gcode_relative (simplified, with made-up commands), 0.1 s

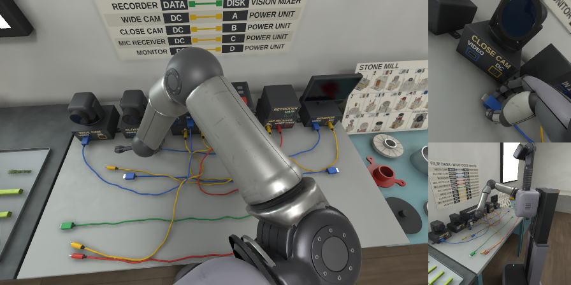R 556 -76 14, 10 13 -99, 78 -62 0, 21, tips 12 22 104, 20 55 105, 5 56 105, -8 34 56. Base. Head -34 56. Camera 110 -41 626, 46 -31 -83, -56 -83 0

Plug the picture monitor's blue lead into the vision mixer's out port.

G91 G1 X-0.2 Y-0.3 Z-0.2 A0.0 B0.0 C0.0 S3.4
M100 (thumb) 0.0 -1.6 0.0
M100 (index) 0.0 -1.2 0.1
M100 (middle) 0.0 -1.2 0.0
